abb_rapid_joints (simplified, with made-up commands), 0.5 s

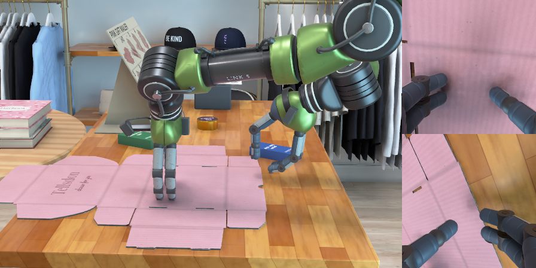R joints -77 -18 93 -67 -90 -74, 293 -40 48, 44 -16 -89, -83 30 -46, 25, tips 0 -22 145, 12 21 146, -12 21 146. L joints -14 7 73 40 -74 95, 483 48 19, 0 0 -100, 0 -100 0, 48, tips 0 33 145, 12 -33 146, -12 -33 146. Torso joints 756. Base. Camera 370 1125 422, 4 -96 -27, -100 -5 0
T_ROB_R: MoveAbsJ [-76.6,-17.6,93.2,-66.7,-90.4,-74.1], v10, fine, tool0;
T_ROB_R: g_MoveTo 25.4;
T_ROB_R: Set_thumb [0.0,-21.8,145.3];
T_ROB_R: Set_index [11.5,20.7,146.0];
T_ROB_R: Set_middle [-11.5,20.7,146.0];
T_ROB_L: MoveAbsJ [-14.3,7.2,73.3,40.2,-73.6,94.9], v10, fine, tool0;
T_ROB_L: g_MoveTo 48.5;
T_ROB_L: Set_thumb [0.0,32.5,145.2];
T_ROB_L: Set_index [11.5,-33.1,146.4];
T_ROB_L: Set_middle [-11.5,-33.0,146.4];
Set_torso [755.7];
Set_base [0.0,0.0,0.0];

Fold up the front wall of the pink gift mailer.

T_ROB_R: MoveAbsJ [-78.0,-16.9,89.9,-67.5,-90.9,-71.2], v30, fine, tool0;
T_ROB_R: g_MoveTo 25.7;
T_ROB_R: Set_thumb [0.0,-22.1,145.4];
T_ROB_R: Set_index [11.5,21.0,146.1];
T_ROB_R: Set_middle [-11.5,21.0,146.1];
T_ROB_L: MoveAbsJ [-14.3,7.8,70.7,40.3,-72.0,93.7], v30, fine, tool0;
T_ROB_L: g_MoveTo 51.7;
T_ROB_L: Set_thumb [0.0,35.7,145.7];
T_ROB_L: Set_index [11.5,-33.3,146.9];
T_ROB_L: Set_middle [-11.5,-33.3,146.9];
Set_torso [754.5];
